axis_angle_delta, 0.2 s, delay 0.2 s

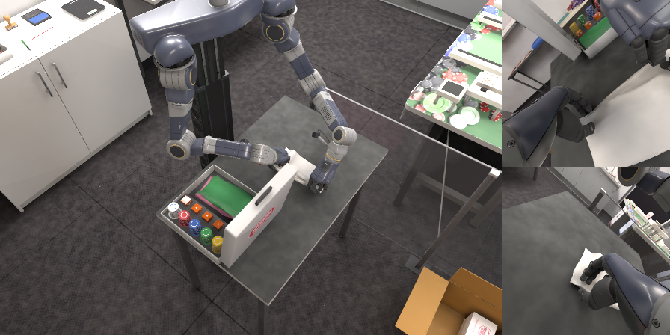R 299 34 15, -1 3 -100, -19 98 3, 14, tips 15 35 123, 23 63 125, 6 64 124, -10 40 65, -22 39 58. L 477 95 15, 0 -1 -100, -20 98 -1, 18, tips 15 -32 124, 24 -66 125, 6 -64 125, -10 -40 66, -21 -39 59. Base. Camera 1009 -620 1284, -48 36 -80, 62 79 -2

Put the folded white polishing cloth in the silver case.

right position: -0.1 0.2 -0.1; rotation: -0.71 0.21 0.67 0.1; gripper: 0.0; thumb: 0.2 1.7 -0.6; index: -0.1 -0.7 -0.2; middle: -0.1 -0.9 -0.3; ring: 0.0 0.1 -0.5; little: 0.1 0.1 -0.3
left position: -0.1 0.6 0.0; gripper: 0.4; thumb: 0.1 -1.1 -0.3; index: -0.1 0.9 -0.1; middle: 0.0 0.8 -0.2; ring: 0.0 0.0 -0.2; little: 0.0 0.0 -0.2
base: 0.0 0.0 0.0
